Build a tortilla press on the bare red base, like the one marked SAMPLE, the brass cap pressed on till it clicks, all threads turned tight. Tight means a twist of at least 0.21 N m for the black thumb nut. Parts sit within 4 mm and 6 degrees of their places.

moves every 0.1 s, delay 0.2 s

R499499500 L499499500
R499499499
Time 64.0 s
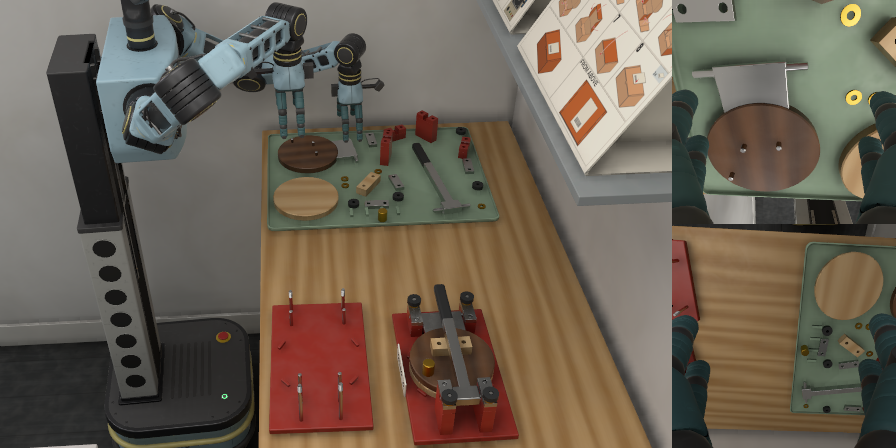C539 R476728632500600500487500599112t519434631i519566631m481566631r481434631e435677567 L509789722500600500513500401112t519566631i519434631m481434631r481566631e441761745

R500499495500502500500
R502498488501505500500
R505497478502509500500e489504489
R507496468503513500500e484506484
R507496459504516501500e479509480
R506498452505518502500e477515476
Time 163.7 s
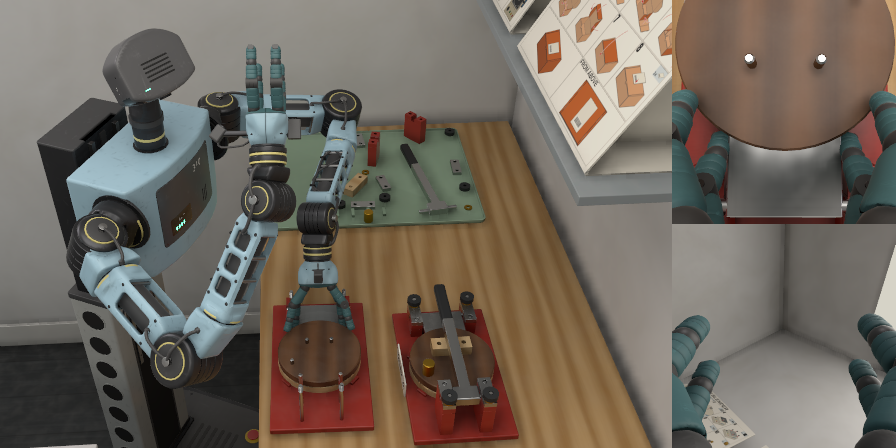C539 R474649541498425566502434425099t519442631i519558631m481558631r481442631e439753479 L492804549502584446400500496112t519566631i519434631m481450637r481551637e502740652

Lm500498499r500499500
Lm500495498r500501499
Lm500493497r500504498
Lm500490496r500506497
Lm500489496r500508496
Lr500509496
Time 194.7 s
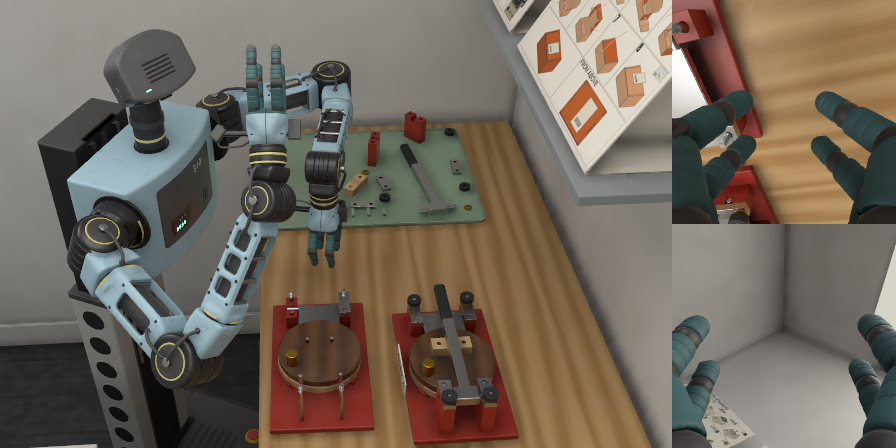C539 R474649541498425566502434425099t519442631i519558631m481558631r481442631e439753478 L496790595501600495510505599041t518529631i519471631m481471631r481529631e491730677

L513500575502474501500
L513500575502474501500
L513500575502473501500
L513500575502473501500
L513500575502474500500
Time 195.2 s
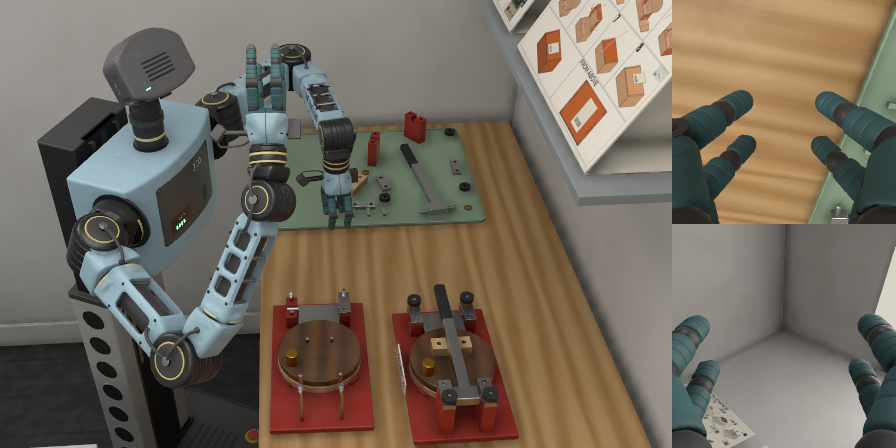C539 R474649541498425566502434425099t519442631i519558631m481558631r481442631e439753479 L502790628500600497471503596041t518529631i519471631m481471631r481529631e464733699

L513500575502474500500
L513500576502474500500e459505508
L513500576502474500500e466507505
L512501575502474500500
L512505572502475500500
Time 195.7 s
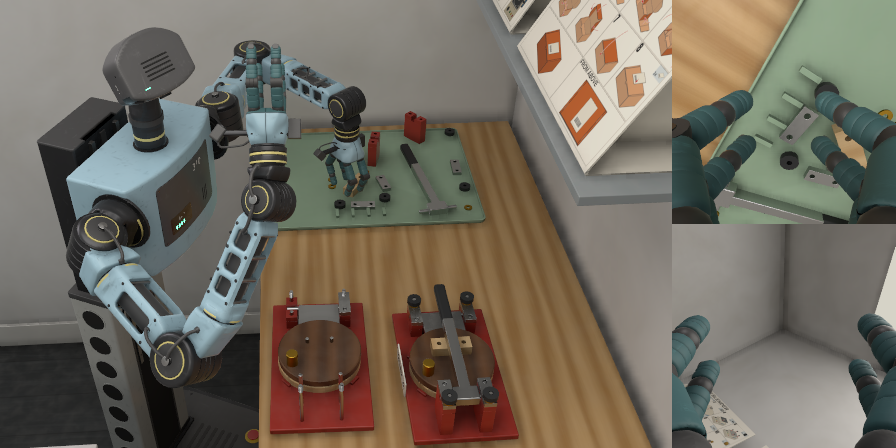C539 R474649541498425566502434425099t519442631i519558631m481558631r481442631e439753479 L508790661501600498436502577041t518529631i519471631m481471631r481529631e443735705

L511511566502477501500
L507522546502484500500
L503530524e499502500
L500525508
hold
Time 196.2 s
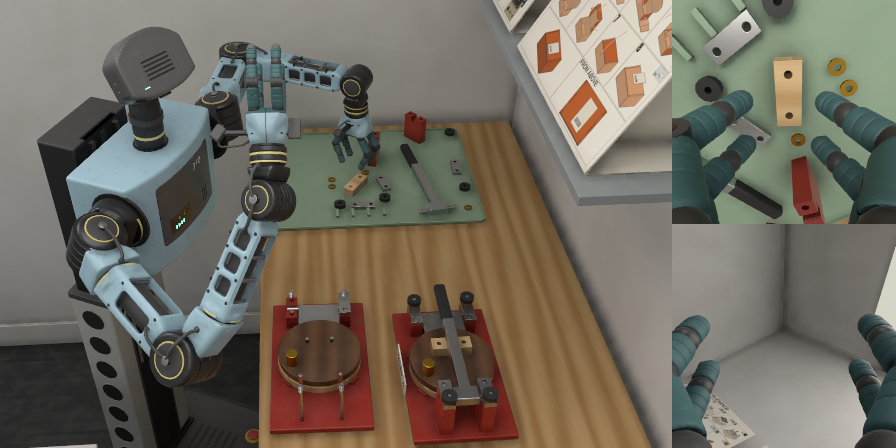C539 R474649541498425566502434425099t519442631i519558631m481558631r481442631e439753479 L513795688500600499415501552041t518529631i519471631m481471631r481529631e438736705

hold
hold
hold
hold
hold
L499499499
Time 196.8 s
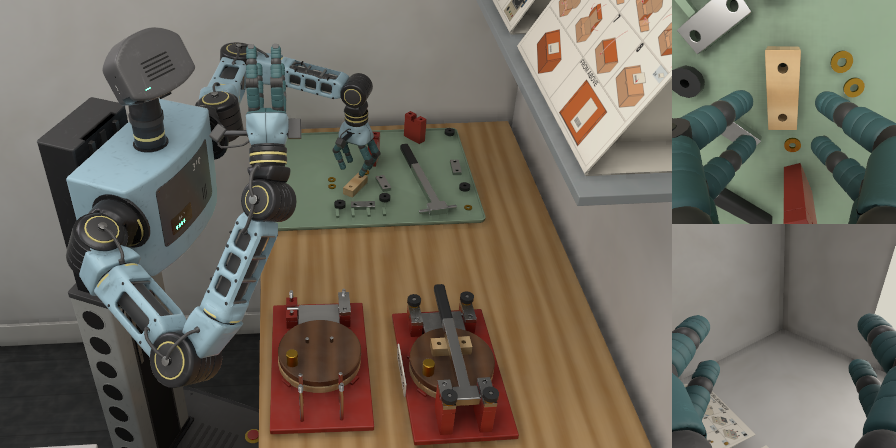C539 R474649541498425566502434425099t519442631i519558631m481558631r481442631e439753479 L513800689500600500414500551041t518529631i519471631m481471631r481529631e438736705

L499499498
hold
hold
L498499499
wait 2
L498512498
L498524497
L498530497
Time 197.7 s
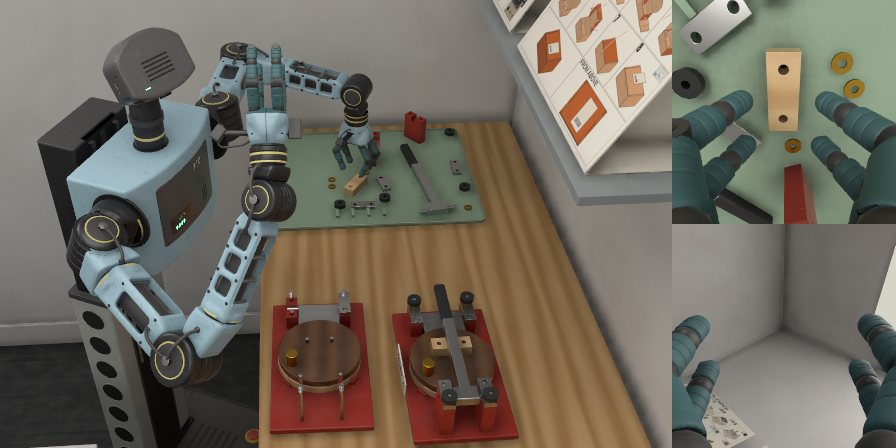C539 R474649541498425566502434425099t519442631i519558631m481558631r481442631e439753479 L513800688500600500414500551041t518529631i519471631m481471631r481529631e438736705

L498529498500500500500
L499523499
L498516500t500495500i500505500m500505500r500496500
L498508500
Li500505500m500506500r500495500
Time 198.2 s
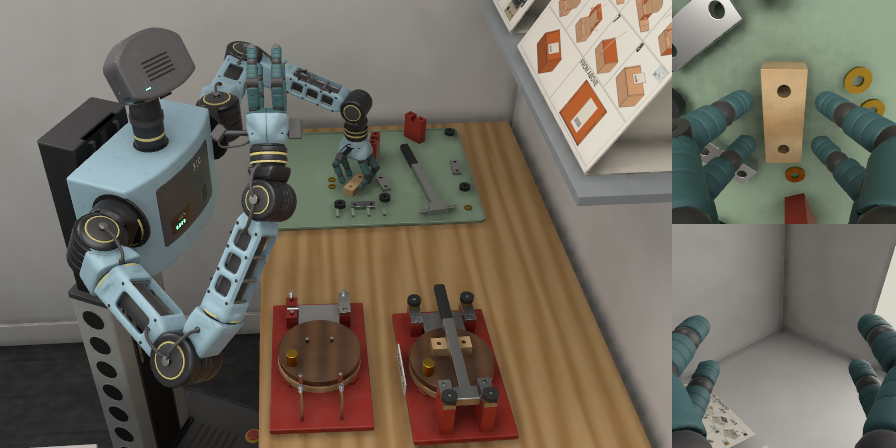C539 R474649541498425566502434425099t519442631i519558631m481558631r481442631e439753479 L513812688500600500414500551041t518528631i519471631m481471631r481529631e441736705

L499500499t500496500i500505500m500506500r500496500
Lt500496500i500505500m500506500r500496500
Lt500496500i500505500m500506500r500496500
Lt500501500i500501500m500501500r500499500
Lt500492497i500513495m500513495r500488496
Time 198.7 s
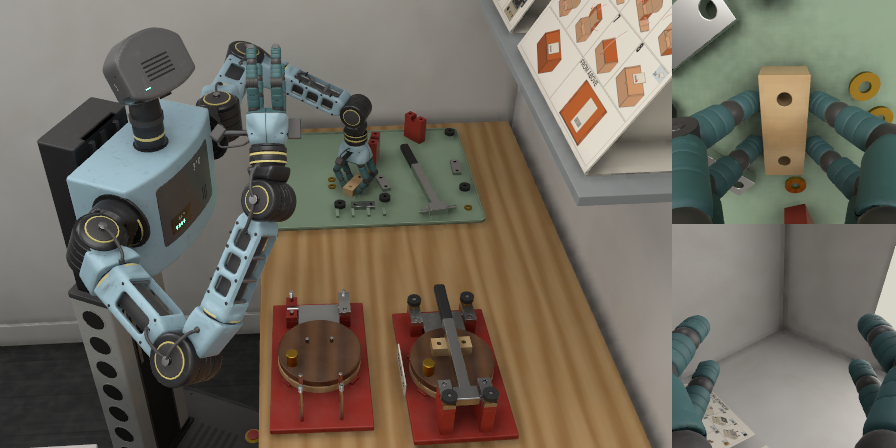C539 R474649541498425566502434425099t519442631i519558631m481558631r481442631e439753479 L513814688500600500414500551028t518522631i519478631m481479631r481523631e441736705

Lt500483494i500526489m500526489r500475490
Lt500476490i500534482m500534481r500466483
L499498499t500478490m500533482
L498493497
L498487492500501500500t500479491
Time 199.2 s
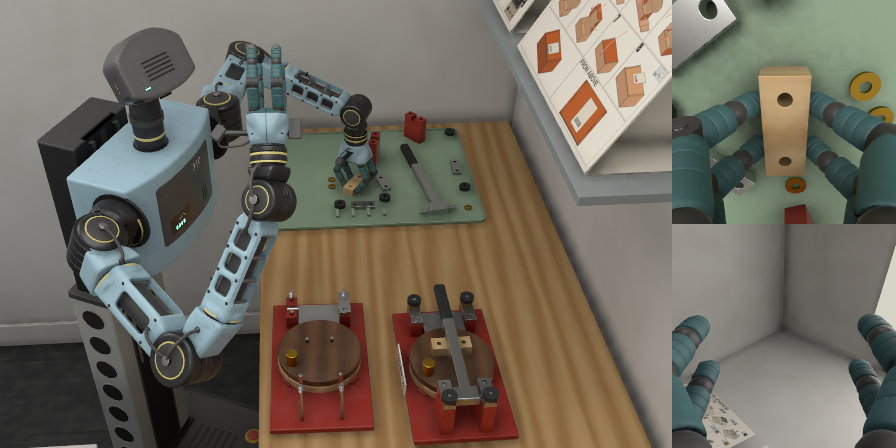C539 R474649541498425566502434425099t519442631i519558631m481558631r481442631e439753479 L513814688500600500414500551024t518520630i519480631m481481631r481521630e441736705

L496477478500504500500
L494469462500507500500e500503500
L492462448500510500500
L490459439500511500500
L489462433500513501500
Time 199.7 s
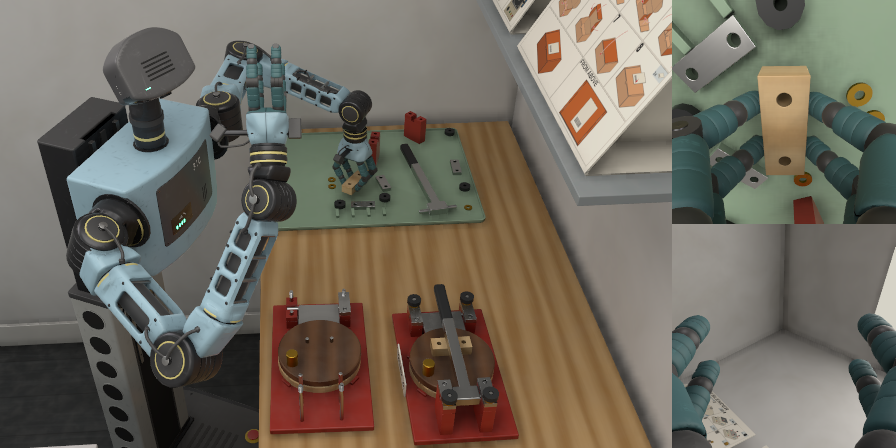C539 R474649541498425566502434425099t519442631i519558631m481558631r481442631e439753479 L511805679500600500417500556024t518520630i519480631m481481631r481521630e441736705

L488468429499513501500
L488477425499514501500
L487485423499515500500
L487492421499515500500
L487496421499515500500
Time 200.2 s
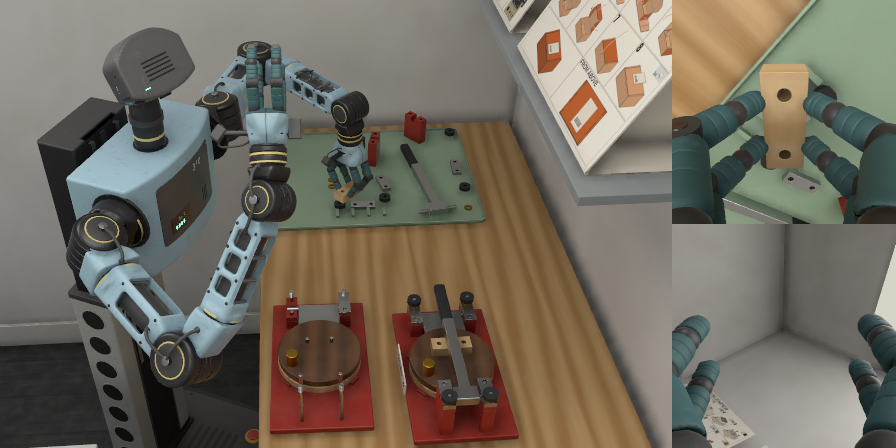C539 R474649541498425566502434425099t519442631i519558631m481558631r481442631e439753479 L508791649500600500429500571024t518520630i519480631m481481631r481521630e456734702

Re500499500 L487499420499515500500e566490460
L486500420499515501500
L486499420499515500500
L486499420499515500500
L486500420499515500500
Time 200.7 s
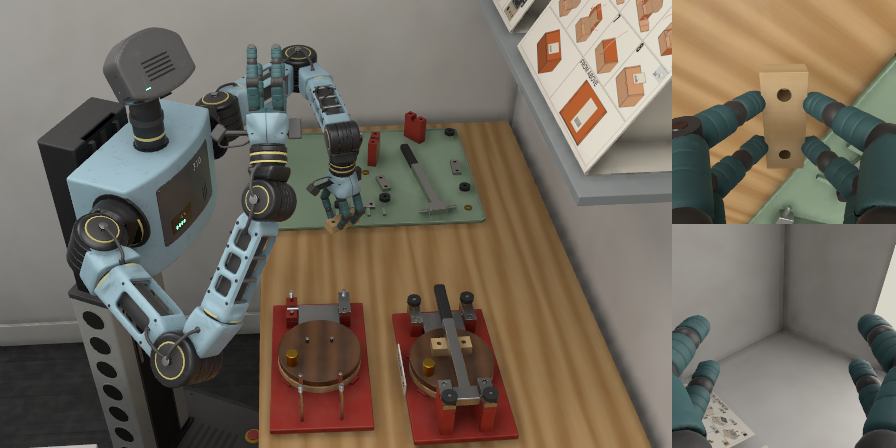C539 R474649541498425566502434425099t519442631i519558631m481558631r481442631e439753479 L503790614500600501447499585024t518520630i519480631m481481631r481521630e485730684

L486500420499515500500e540495423
L487500420499515500500e531496421
L487499420498515500500e521495419
L486500420498515500500
L486500420498515500500
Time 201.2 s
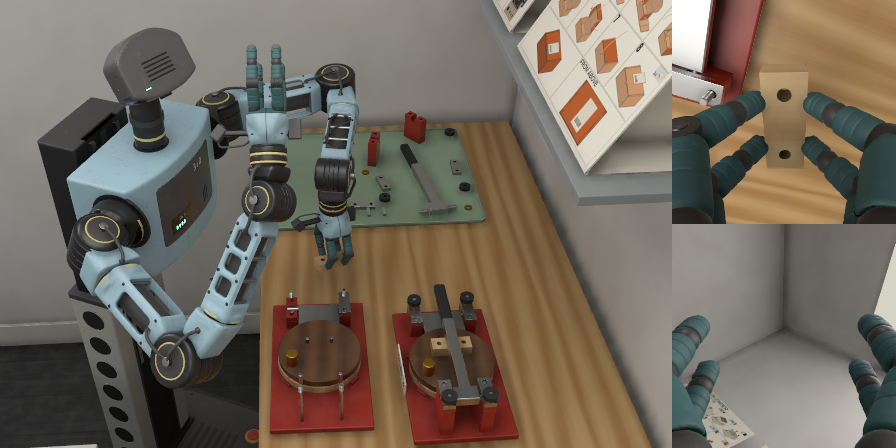C539 R474649541498424565502434424099t519442631i519558631m481558631r481442631e439752479 L498790579500600501468499595024t518520630i519480631m481481631r481521630e502728651

L487500421499516500500
L487501424499515500500
L489507439498512500500
L491513457498508499500e488507458
L495512478
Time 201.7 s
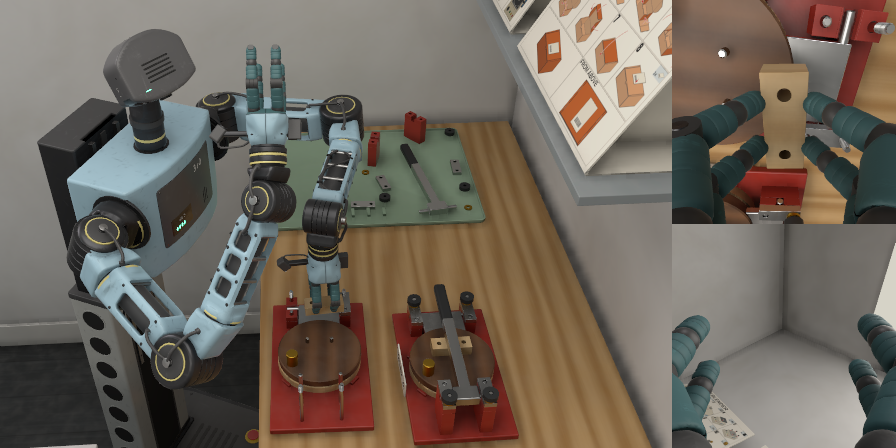C539 R474649541498424565502435424099t519442631i519558631m481558631r481442631e439753479 L494790545499600502490498599024t518520630i519480631m481481631r481521630e501730618

L498507491
hold
hold
hold
hold
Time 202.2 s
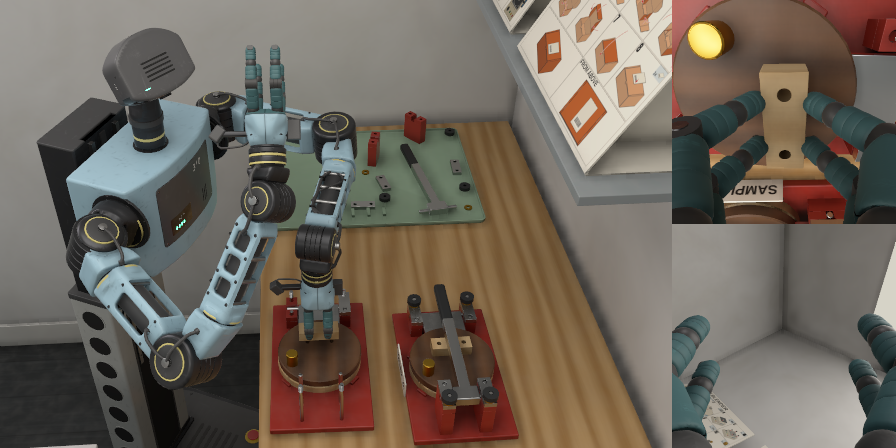C539 R474649541498424566502434425099t519442631i519558631m481558631r481442631e439752478 L492794536500600500495500600024t518520630i519480631m481481631r481521630e499731612

hold
L500499502
L500500503
hold
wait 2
L499503502500502501500
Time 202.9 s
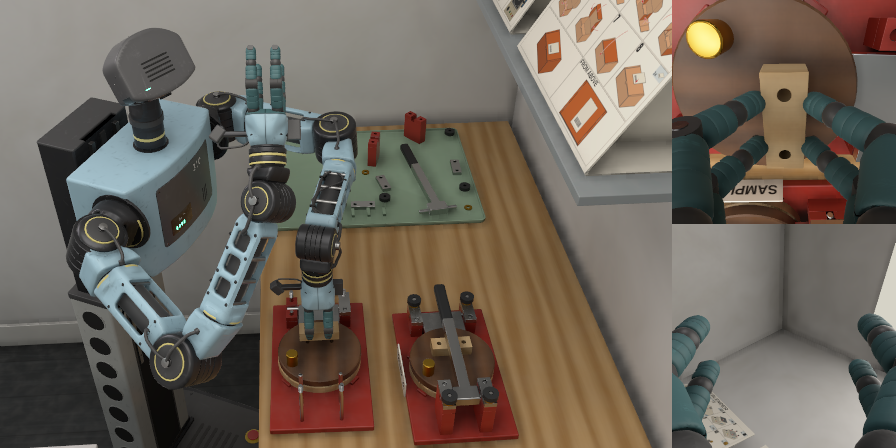C539 R474649541498424566502434425099t519442631i519558631m481558631r481442631e439752478 L492794537500600500495500600024t518520630i519480631m481481631r481521630e500731613

L499507503500504501500
L499510503
L499509502
L499510502
L499510501
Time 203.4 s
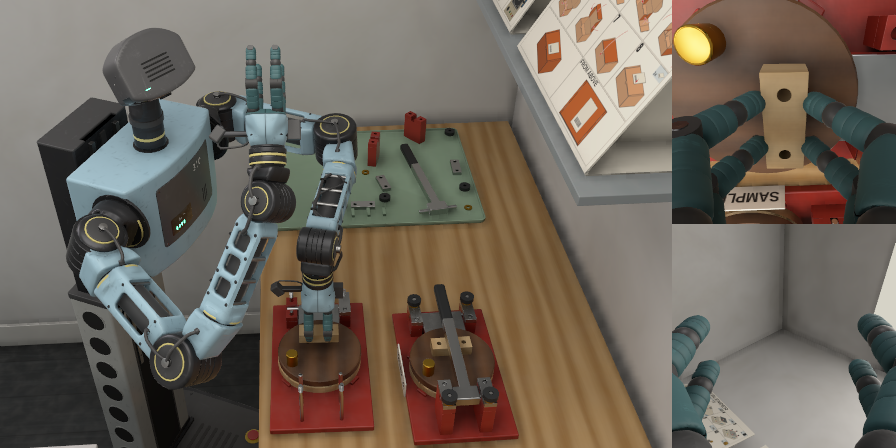C539 R474649541498424566502434425099t519442631i519558631m481558631r481442631e439752478 L492797537499600500499500600024t518520630i519480631m481481631r481521630e500732613

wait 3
Lt500484494i500526488m500526488r500474489
Lt500495498i500509497m500509497r500491497
Lt500501500i500499500m500499500r500501500
Lt500503500i500497500m500497500r500503500
Lt500504500i500495500m500495500r500505500
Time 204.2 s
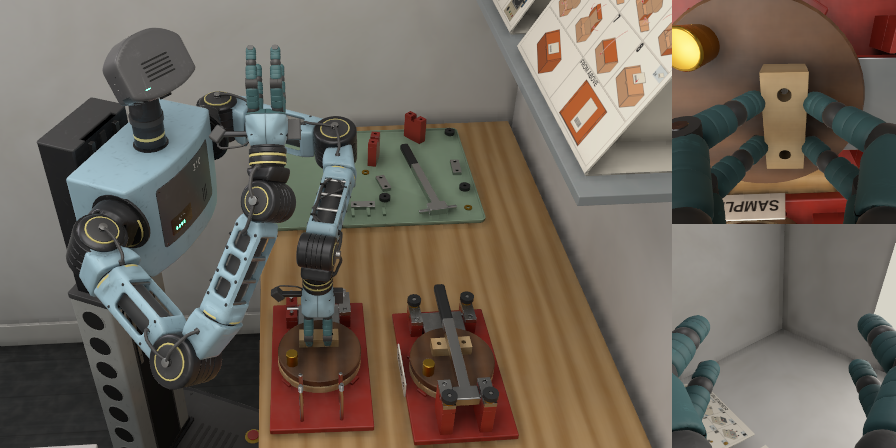C539 R474649541498424566502434425099t519442631i519558631m481558631r481442631e439752478 L492800537499600500499500600026t518521630i519479631m481480631r481522630e500734613

Lt500506500i500493500m500492500r500506500
Lt500504501i500495500m500494500r500504500
hold
L500497502
L500484504500499500500
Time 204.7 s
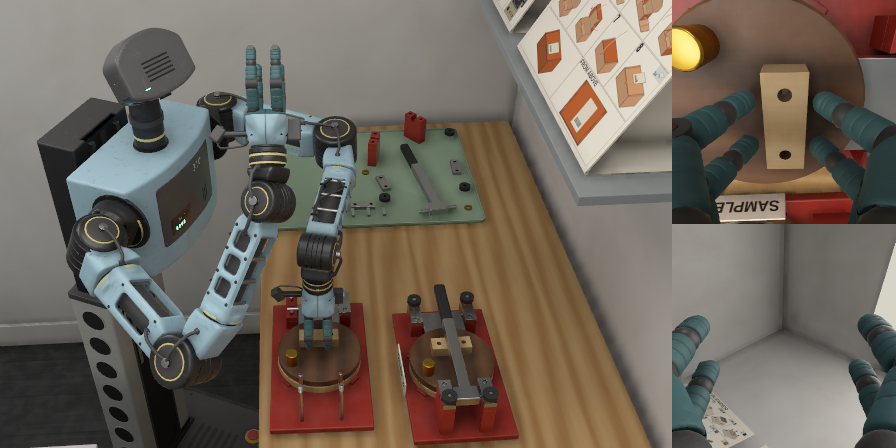C539 R474649541498424566502434425099t519442631i519558631m481558631r481442631e439752478 L492800537499600500499500600039t518528631i519472631m481472631r481528631e500734613

L502472509500497500500
L507473529500490499500t500496499i500506499m500507499r500494499
L512482551500483500500t500498500i500502500m500503500r500498500e512486549
L517492567500478500500t500495499i500508499m500508499r500493499
L519497574500476500500t500500501i500499501m500499501r500500501
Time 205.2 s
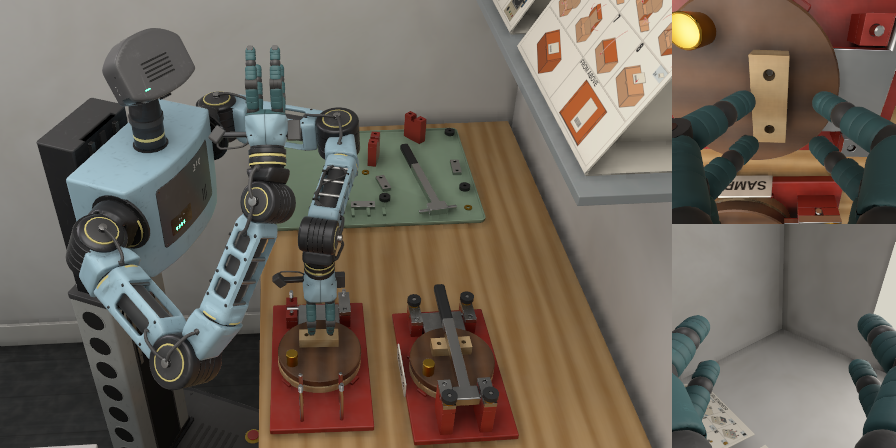C539 R474650540498424565502434424099t519442631i519558631m481558631r481442631e439753478 L494792545500600500488500599034t518525631i519475631m481475631r481525630e502729622

L519499575501475500500r500501501
L518500575501475501500
L517500574501475501500t500501500i500499500m500498500e486500573
L517500574501475501500e480501569
L518500574501475500500e473502568
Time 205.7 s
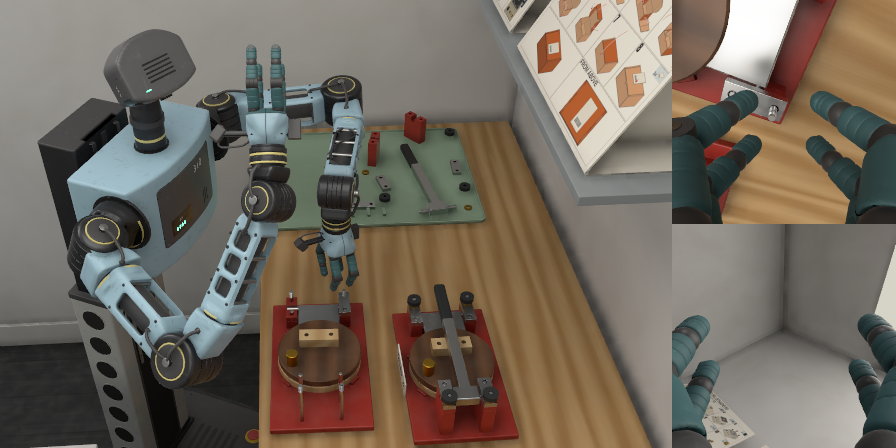C539 R474649541498425566502434425099t519442631i519558631m481558631r481442631e439753478 L503791578500600499453501588035t518525631i519475631m481475631r481525631e502728655

L518500574501475500500e467503564
L518501574501475500500e462505559
L518501574502475501500e459507553
L518500574502475501500e456506547
L518500574501475500500
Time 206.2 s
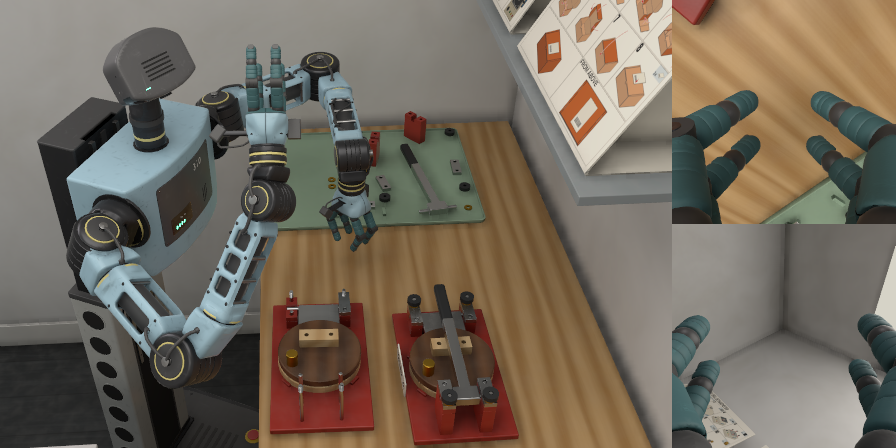C539 R474649541498425566502434425099t519442631i519558631m481558631r481442631e439752478 L511791610500600498424501565035t518526631i519475631m481474631r481525631e486730683

L518500574501475500500
L518500574501475500500
L518500574501475500500
L518500574502475500500
L518500574502475500500
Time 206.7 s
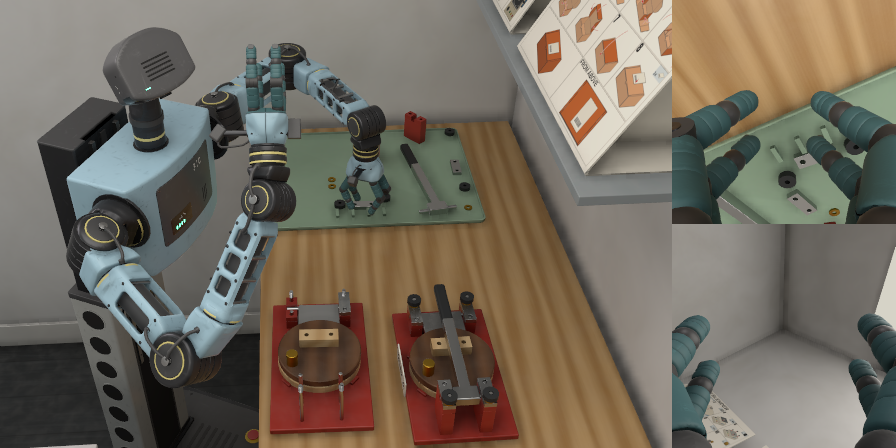C539 R474649541498425566502434425099t519442631i519558631m481558631r481442631e439752478 L519791642500600498405500532035t518526631i519475631m481474631r481525631e466733698

L518500574501475500500
L518500574501475500500
L518501573501475500500e488503503
L517505571502475499500e494503501
L516511565502478499500e501503499
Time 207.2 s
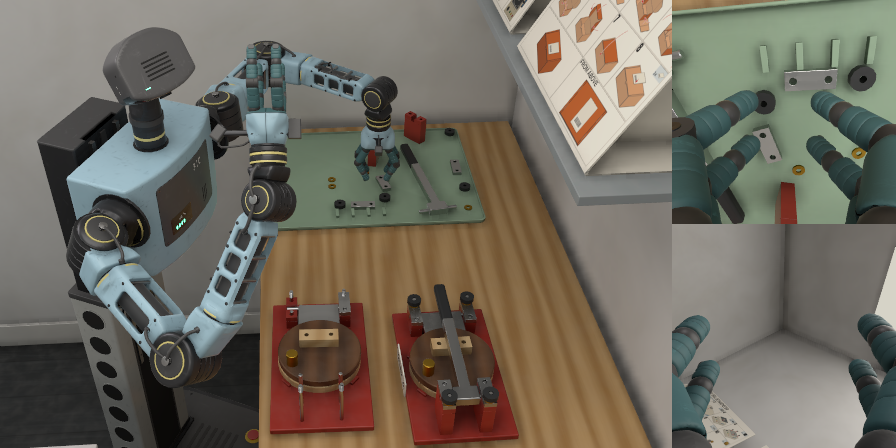C539 R474649541498425566502434425099t519442631i519558631m481558631r481442631e439753478 L527791674499600498400499495035t518526631i519475631m481474631r481525631e456734702

L510522545502485499500
L504530523
L500524508501497500500
L499512502
L499503500
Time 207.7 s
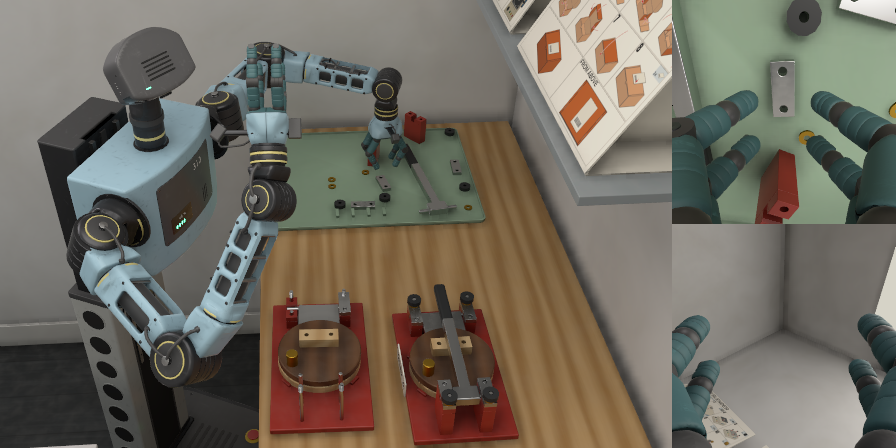C539 R474649541498425566502434425099t519442631i519558631m481558631r481442631e439753478 L531800692500600499403499474035t518526631i519475631m481474631r481525631e456735702

hold
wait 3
L499499499
L499499498
hold
hold
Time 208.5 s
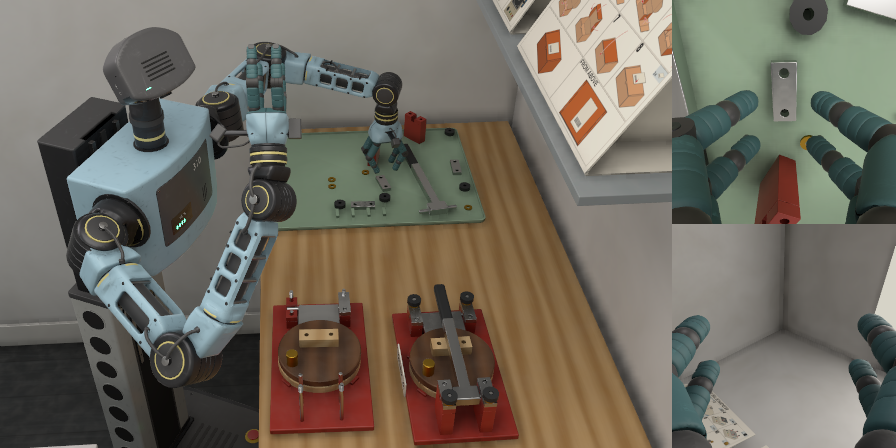C539 R474649541498425566502434425099t519442631i519558631m481558631r481442631e439753478 L532801692500600500404500474035t518526631i519475631m481474631r481525631e456735702

hold
L498511499500499499500
L498523499501498499500
L498529499
L498528499
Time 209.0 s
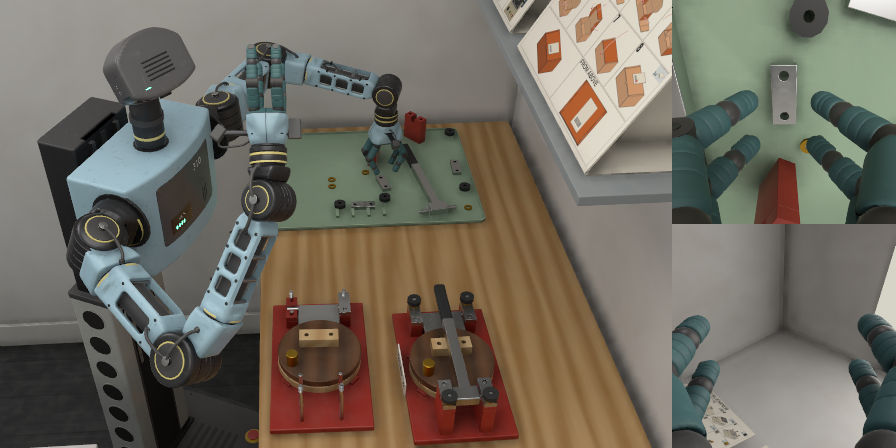C539 R474649541498425566502434425099t519442631i519558631m481558631r481442631e439753478 L531805692500600500404500473035t518526631i519475631m481474631r481525631e457735702

L498522499500499499500
L498516499t500495500i500505500m500505500r500495500
L499509499
Lt500495500i500505500m500505500r500495500
L499500500500500500500t500495500i500505500m500505500r500495500
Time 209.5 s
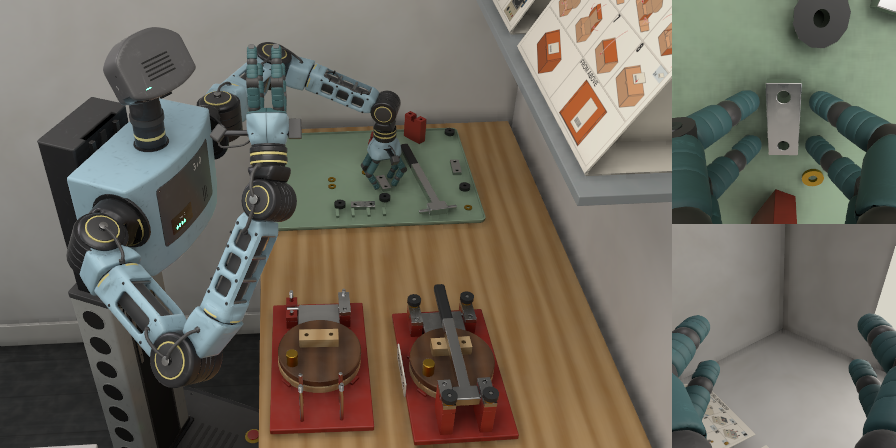C539 R474649541498425566502434425099t519442631i519558631m481558631r481442631e439753478 L531814692501600500404501471028t518522631i519478631m481477631r481522631e459735701

L499500500t500495500i500505500m500505500r500495500
Lt500495500i500505500m500505500r500495500
Lt500498499i500503499m500503499r500498499
Lt500495498i500508497m500508497r500492497
Lt500491497i500514495m500513495r500486495
Lt500490496i500515494m500515494r500485494
hold
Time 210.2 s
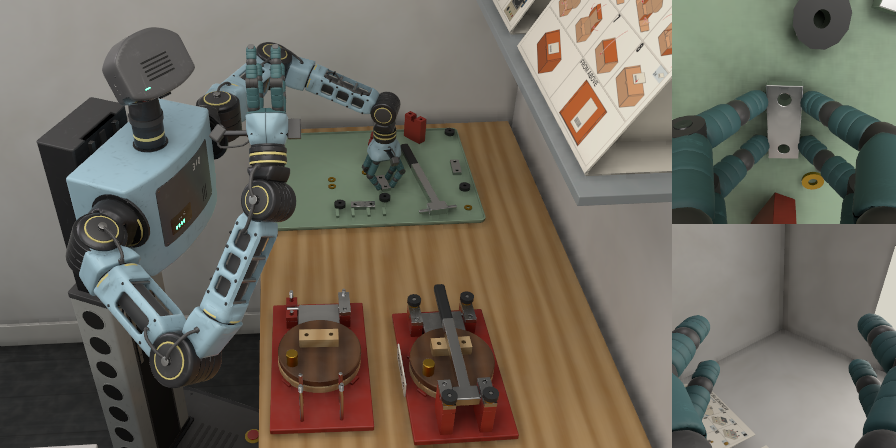C539 R474649541498425566502434425099t519442631i519558631m481558631r481442631e439753479 L531815692500600500404501471020t518518631i519482631m481482631r481518631e459735701

Lt500491497
Lr500486495
L498494498
L497487495
L492476484500501500500
L487468472500502500500
L482458461500502500500
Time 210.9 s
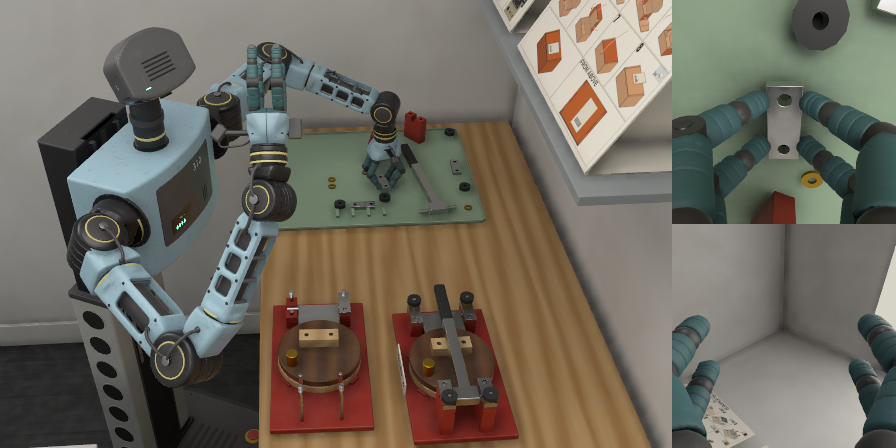C539 R474649541498425566502434425099t519442631i519558631m481558631r481442631e439753478 L531812691501600500404501471019t518518631i519483631m481482631r481517631e457735702

L479453453500503500500
L476454447500503500500e493502501
L474459443500503501500e500503500
L472468439500504501500
L470477436499504501500
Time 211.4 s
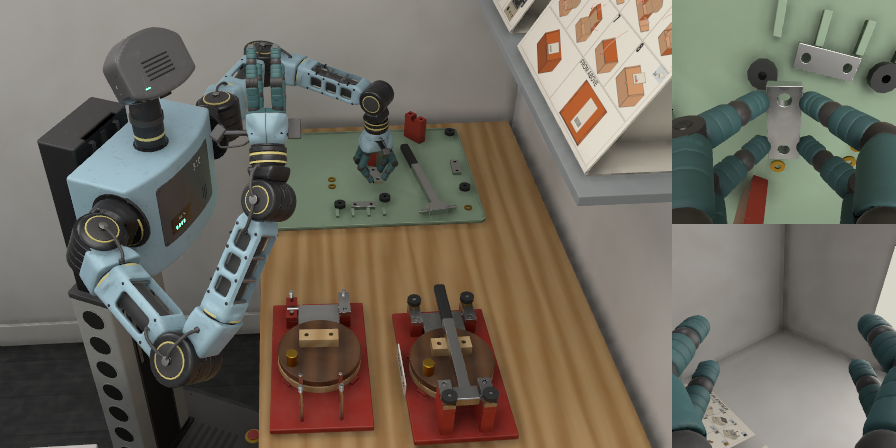C539 R474649541498425566502434425099t519442631i519558631m481558631r481442631e439753479 L523794672501600501403502475019t518518631i519483631m481482631r481517631e453735703

L469487433499504501500
L469493431499504501500
L468497430499504501500
L468499430499504500500
L468499430499504500500
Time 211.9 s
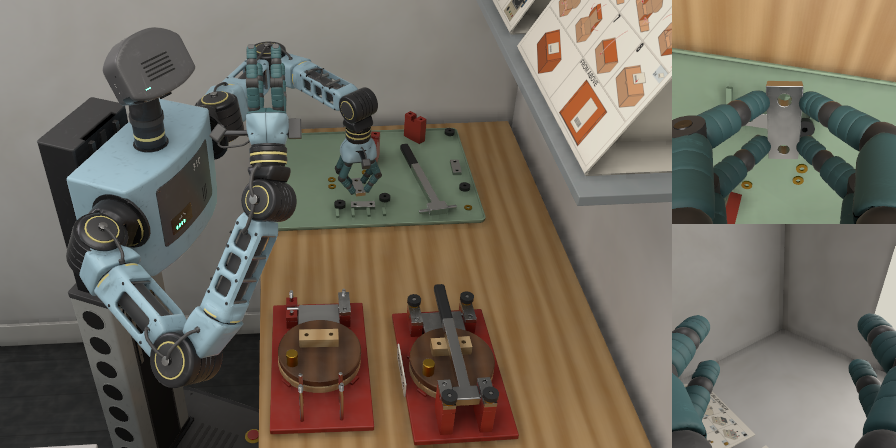C539 R474649541498425566502434425099t519442631i519558631m481558631r481442631e439753479 L511787643501600501402501481019t518518631i519483631m481482631r481517631e462733700

Re500500500 L468499431499504500500e551490466
L468499431499504501500
L468499431499504501500
L467499430499504501500
L467500430499504500500e547490432
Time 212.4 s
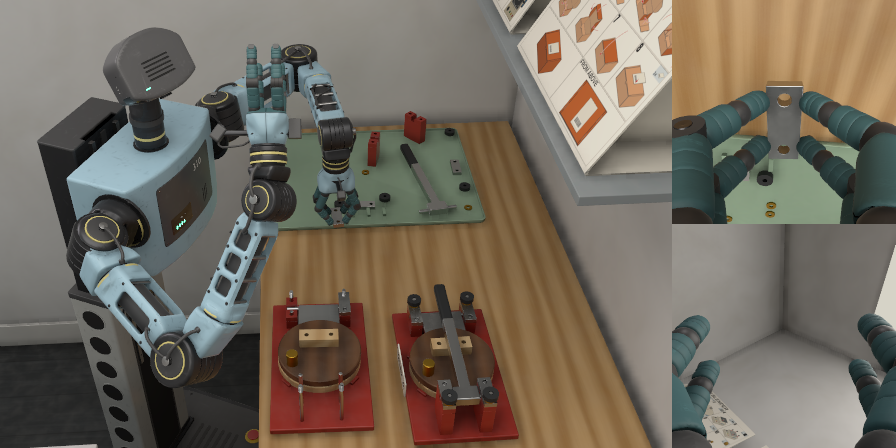C539 R474649541498425566502434425099t519442631i519558631m481558631r481442631e439753479 L498787613501600501401501486019t518518631i519483631m481482631r481517631e484729685

L467500430499504500500e540490425
L468499431499505500500
L468499431499505500500
L469500434499504501500
L474507447499503501500
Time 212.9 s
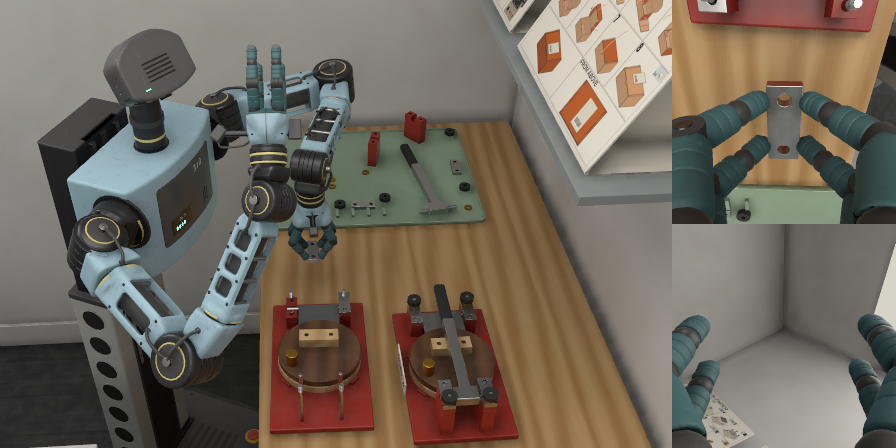C539 R474649541498424565502434424099t519442631i519558631m481558631r481442631e439753479 L486787583501600501400501493019t518518631i519483631m481482631r481517631e502725653

L481513464
L489513482
hold
hold
hold
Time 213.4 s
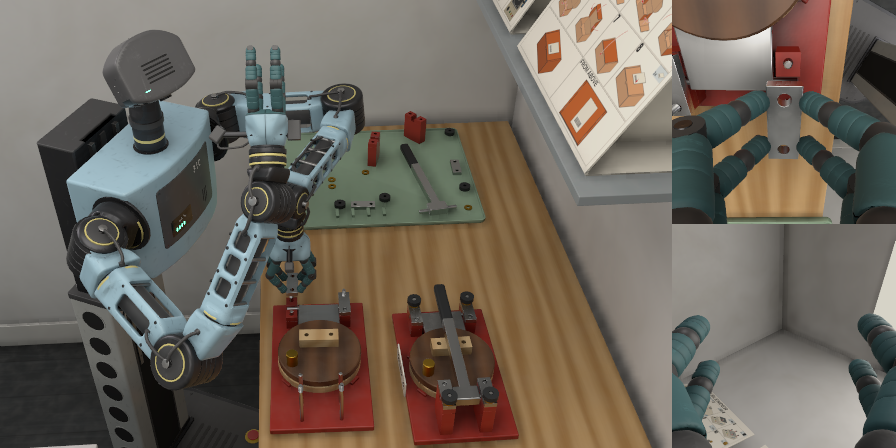C539 R474649540498424565502435424099t519442631i519558631m481558631r481442631e439753478 L477791564500600501400501496019t518518631i519483631m481482631r481517631e504727635

hold
hold
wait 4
L499508500500499499500
L498516498501499499500
L498518498501499499500
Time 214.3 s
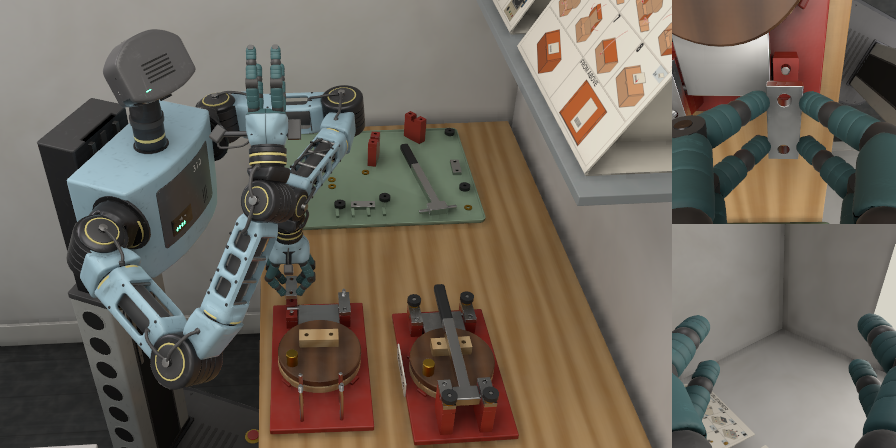C539 R474649541498425566502434425099t519442631i519558631m481558631r481442631e439753478 L477791564500600500400500496019t518518631i519483631m481482631r481517631e504728635

L498515499
L499515500e500504497
L499517501
L499520502
L499519502
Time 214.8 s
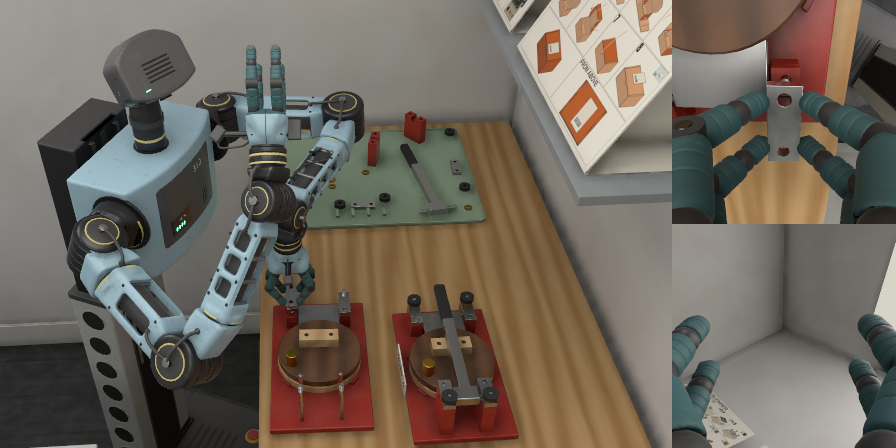C539 R474649541498424566502434425099t519442631i519558631m481558631r481442631e439753478 L477798563501600502400502495019t518518631i519483631m481482631r481517630e504730632

L499511502m500508497r500492497
Lm500503499r500496498
hold
Lt500494498i500509497m500508498r500493498
Li500505499m500509497r500492497
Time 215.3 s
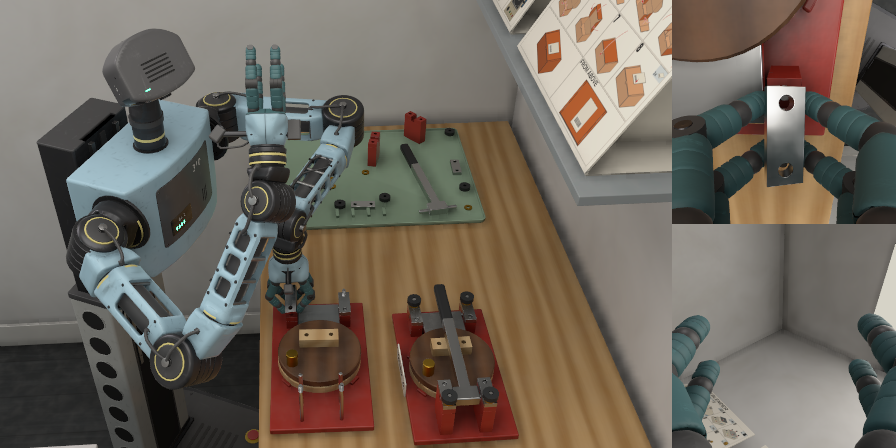C539 R474650541498424566502434425099t519442631i519558631m481558631r481442631e439753478 L477803563501600501400501495005t518512629i519491628m481490628r481510628e504733632

L499501501t500498500i500504499m500506498r500493498
L499501501t501500500i500501499m500501499r500498499
Lt500502500i500499500m500498500r500501500
Lt500504500i500497500m500496500r500504500
Lt500506500i500495500m500495500r500505500
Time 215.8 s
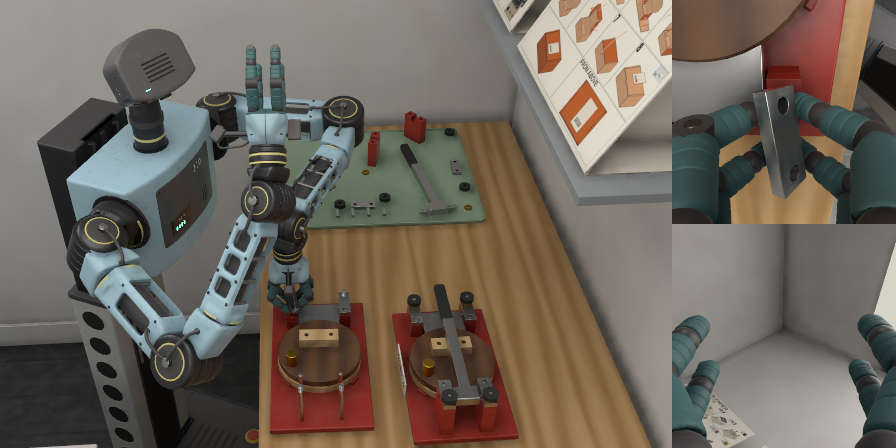C539 R474649541498425566502434425099t519442631i519558631m481558631r481442631e439753478 L477803563501600501400502495003t519510629i519491628m481490628r481510628e504733632

Lt500512502i500488501m500490501r500511501
Lt500514503i500486503m500490502r500510502
Lt500508502i500490502m500492502r500508502
L499496501i500495502
L500482501i500497501m500497501
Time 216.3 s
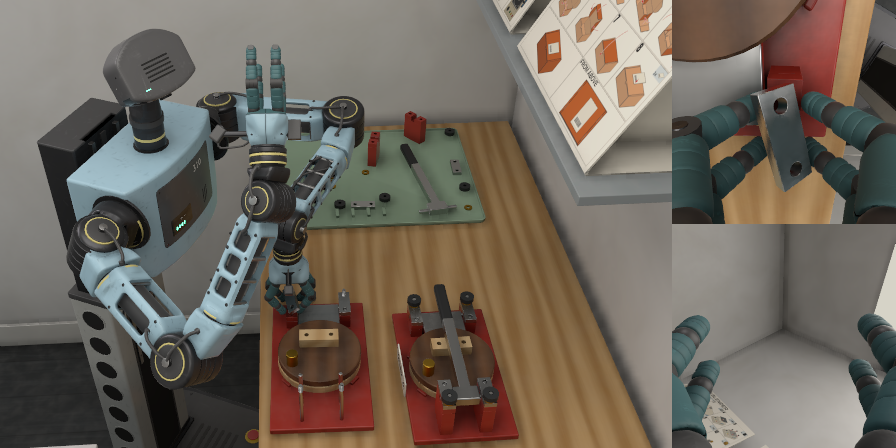C539 R474649541498424566502434425099t519442631i519558631m481558631r481442631e439753478 L477804564501600501400501495028t519523630i519479630m481480630r481521630e504733632

L502467504500499500500t500496501i500502501m500502501r500498501
L512463519501495500500t500497499i500504499m500504499r500496499
L524468538501491501500t500497500i500503500m500503500r500497500
L533480554501488501500t500497499i500505499m500505499r500495499e494490566
L537491564501487501500t500501500i500499500m500499500r500501500e487495575
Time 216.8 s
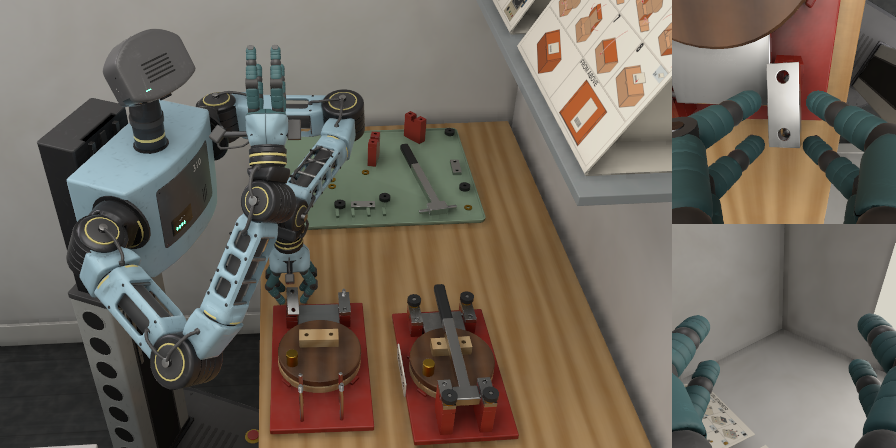C539 R474649540498424565502434424099t519442631i519558631m481558631r481442631e439753478 L479794567501600502400501492027t519521631i519478631m481479631r481521631e504728640

L536498570501486501500t500497499i500505499m500505499r500495499
L533500572502486501500t500500501i500499501m500498501r500502501
L528500574502485501500t500500501
L524500575502486501500
L520500576502486501500i500499500m500499500r500501500
